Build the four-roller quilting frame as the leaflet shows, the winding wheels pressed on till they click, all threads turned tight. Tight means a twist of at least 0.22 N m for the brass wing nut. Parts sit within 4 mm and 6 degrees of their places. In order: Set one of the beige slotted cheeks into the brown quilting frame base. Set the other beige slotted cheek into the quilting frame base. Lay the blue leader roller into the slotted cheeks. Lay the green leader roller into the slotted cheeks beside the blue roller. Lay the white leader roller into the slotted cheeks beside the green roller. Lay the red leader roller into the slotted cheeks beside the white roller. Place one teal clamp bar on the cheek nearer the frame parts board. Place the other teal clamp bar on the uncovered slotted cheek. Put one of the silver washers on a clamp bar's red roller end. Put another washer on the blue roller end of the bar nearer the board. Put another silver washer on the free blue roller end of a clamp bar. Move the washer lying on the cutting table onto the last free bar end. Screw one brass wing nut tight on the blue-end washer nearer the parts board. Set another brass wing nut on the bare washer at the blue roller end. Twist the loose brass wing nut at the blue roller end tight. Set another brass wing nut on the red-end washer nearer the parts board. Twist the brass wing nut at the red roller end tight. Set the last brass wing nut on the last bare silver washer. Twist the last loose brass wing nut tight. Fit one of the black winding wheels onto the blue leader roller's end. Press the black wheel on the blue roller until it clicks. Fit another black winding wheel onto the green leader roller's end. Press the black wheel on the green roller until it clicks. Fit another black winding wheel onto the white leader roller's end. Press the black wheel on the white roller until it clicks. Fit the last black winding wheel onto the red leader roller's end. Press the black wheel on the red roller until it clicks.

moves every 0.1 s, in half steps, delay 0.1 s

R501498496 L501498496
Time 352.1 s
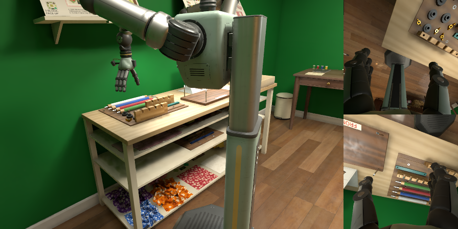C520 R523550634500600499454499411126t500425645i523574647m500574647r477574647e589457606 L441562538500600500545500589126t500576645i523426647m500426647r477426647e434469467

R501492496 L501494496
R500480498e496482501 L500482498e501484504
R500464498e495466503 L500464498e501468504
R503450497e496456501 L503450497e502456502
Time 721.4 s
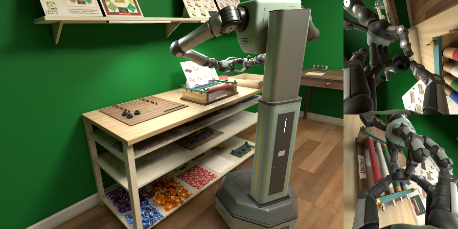C520 R623572703404527496478429566035t500474644i523589640m500527646r477589640e752513670 L619570703579526556463592510037t500529645i523422645m500474647r477422645e510522615

Ri500498501m500471489 Lm500499500
Ri500497502r500498501 Lt500503500i500498499m500497500r500498499
Ri500495503r500499500 Lt500507500i500491495m500493500r500491495
L497498495t500508500i500486493r500486493
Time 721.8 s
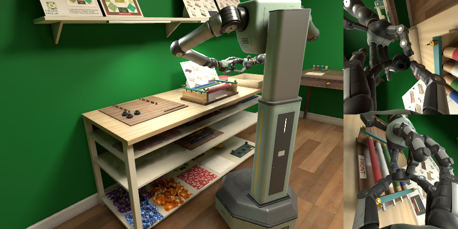C520 R623572703404527496478429566035t500474644i523587641m500527646r477586642e752513670 L619570703579526556463592510040t500530645i523422644m500473647r477422644e510522615

Ri500498501r500498501 L492496492t500505500i500482489r500482489
R500498500i500499500r500496502 L481492484t500501500i500485491r500485491
R501500515500500498500 L463490473501504506500i500489492r500489492
R501502533501498496500i500498501 L440494466499510514500i500493494r500493495
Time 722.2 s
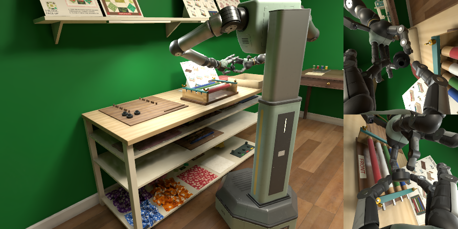C520 R623572704404527496477429567035t500474644i523583643m500527646r477583643e752513670 L616569701579526555462592510051t500536645i523403634m500467647r477403634e509522613

R503508560504496493500i500497501r500497501 L421498460498522526500
R505514587506494491500 L403506456497532540500i500498498r500498498
R506514604506494489500 L395510456497538551500e470408489
R507516606506494489500i500497501r500498501e439492552 L393514456496540554500e480410500
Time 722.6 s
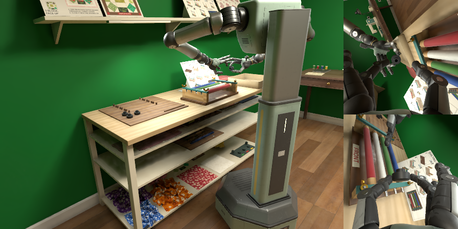C520 R624575719406532494471428563035t500474644i523580644m500527646r477579644e746513675 L598570692579546541444581518051t500535645i523398629m500467647r477399631e501509606

R508518602506494489500 L393514454496540556500e490420508
R506522593507494487500 L394514452496542556500r500497497
R496536575507494487500 L390514451495544558500
R487550548507494487500 L392518452495542558500
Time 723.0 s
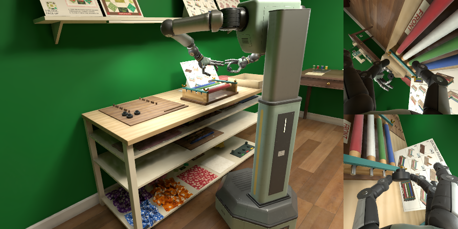C520 R625580741409540491462428558035t500474644i523578645m500527646r477578645e733512686 L574574682563576519424554536050t500535645i523398629m500467647r477399631e497492605

R480560526507494487500 L392522452495542560500
R479562510506494489500 L398528453495542558500e513458534
R482552500506496491500 L406534455496540556500e517464536
R488534499 L413538456497538553500e517478534
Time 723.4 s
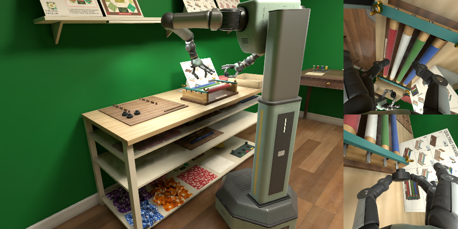C520 R621593747413548488453429553035t500474644i523578645m500527646r477578645e717515692 L551580672529596502423522559051t500535645i523398629m500467647r477399631e498482609

R493516503503500497500 L435530467497528540500e512486527
R496508501500500498500 L458520478498518528500
R498502502 L478514487499510516500
L493512494
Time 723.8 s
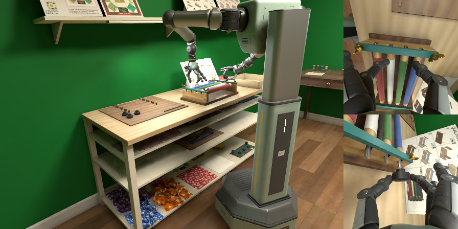C520 R619597747414550488452429552035t500474644i523578645m500527646r477578645e712517692 L538586666504600498431504573051t500535645i523398629m500467647r477399631e500478613

L500506498
hold
hold
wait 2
L502498498
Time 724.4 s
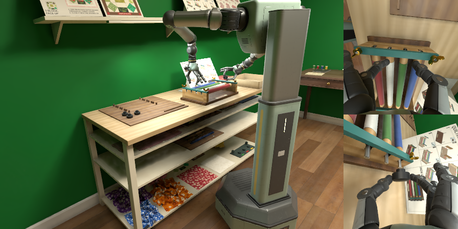C520 R619597748414550488452429552035t500474644i523578645m500527646r477578645e712517693 L538587666503600497432504573051t500535645i523398629m500467647r477399631e501479614

hold
L502498498
R501496496
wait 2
R498504500
R493510503
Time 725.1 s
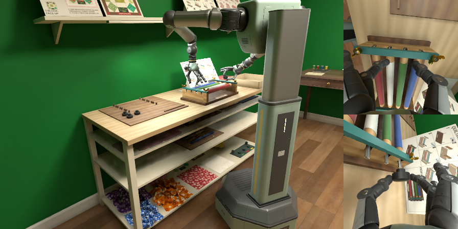C520 R619597747414550488452429552035t500474644i523578645m500527646r477578645e712517692 L538587666503600497432504573051t500535645i523398629m500467647r477399631e501479614

R485516503500500498500
R480522506502502498500
R474528507502502498500
R476528507500502498500
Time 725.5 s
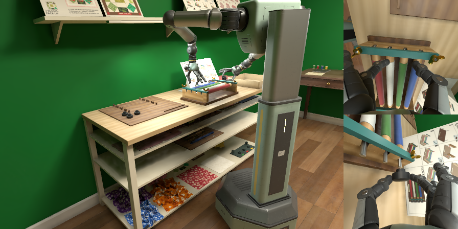C520 R616601749414550489452429552035t500474644i523578645m500527646r477578645e707519693 L538587666503600497432504573051t500535645i523398629m500467647r477399631e501479614

R477524503500502498500
R482516498
R489508495
R495500495 L502498498
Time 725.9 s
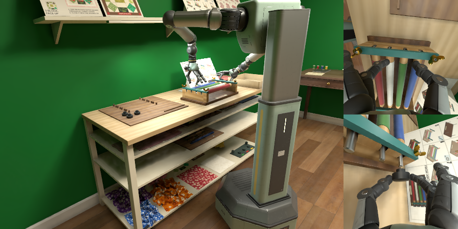C520 R611606750415551490451430552035t500474644i523578645m500527646r477578645e698523692 L538587666503600497432504573051t500535645i523398629m500467647r477399631e501479614

hold
hold
hold
R499498496
R495498493
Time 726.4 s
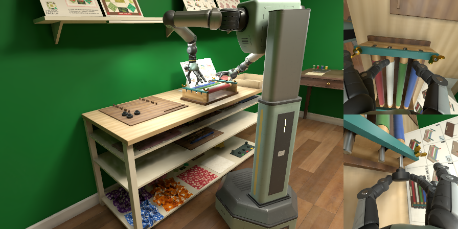C520 R610607750415551490451430552035t500474644i523578645m500527646r477578645e697524692 L538587666503600497432504573051t500535645i523398629m500467647r477399631e501479614

R494498490
R494498490
R494498489
R492496488
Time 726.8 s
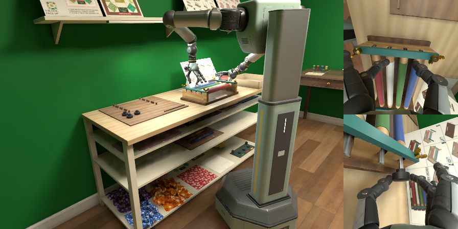C520 R609607749415552490451430552035t500474644i523578645m500527646r477578645e698524692 L538587666503600497432504573051t500535645i523398629m500467647r477399631e501479614

R492496490
R501498496500500500500
hold
hold
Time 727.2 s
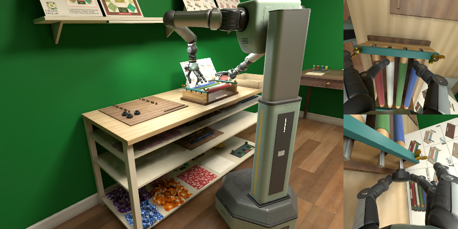C520 R609607748415552490452430552035t500474644i523578645m500527646r477578645e699524692 L538587666503600497432504573051t500535645i523398629m500467647r477399631e501479614

hold
hold
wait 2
R497496495
R493496492
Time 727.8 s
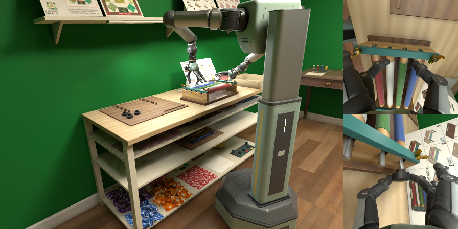C520 R609607748415552490451430552035t500474644i523578645m500527646r477578645e698524692 L538587666503600497432504573051t500535645i523398629m500467647r477399631e501479614

R490496490
R488496487
R501496496
hold
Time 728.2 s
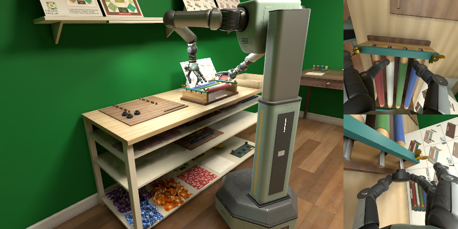C520 R608607748415552491452430552035t500474644i523578645m500526646r477578645e699524692 L538587666502600497432504573051t500535645i523398629m500467647r477399631e501479614

R498498498
hold
hold
hold
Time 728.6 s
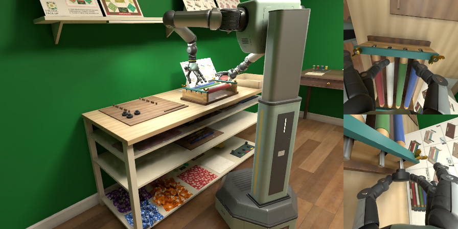C520 R608607748415552490451430552035t500474644i523578645m500526646r477578645e698524692 L538587666503600497432504573051t500535645i523398629m500467647r477399631e501479614

R502498498
R508496502
R518490502
R531480501
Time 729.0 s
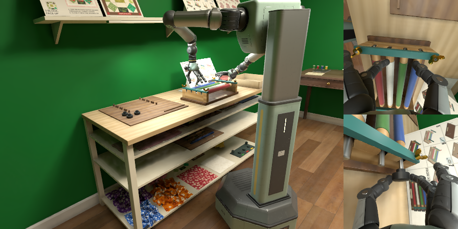C520 R609607749415552490451430552035t500474644i523578645m500527646r477578645e698524692 L538587666503600497432504573051t500535645i523398629m500467647r477399631e501479614

R537466488500500502500
R538456476
R530460474
R519470480
